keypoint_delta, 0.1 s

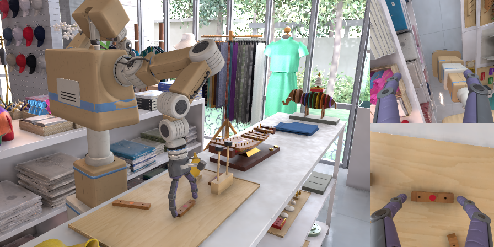R 4 469 834, 15 99 -8, -51 0 -86, 106, tips 0 -62 146, 0 60 146. L -335 244 1712, 0 100 0, 73 0 -69, 126, tips 0 75 146, 0 -74 147. Base. Camera 498, 0 25 97, 100 -1 0

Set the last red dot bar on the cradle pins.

R500508500503500504498499496t500500500i500501500 L500500500 B500500500
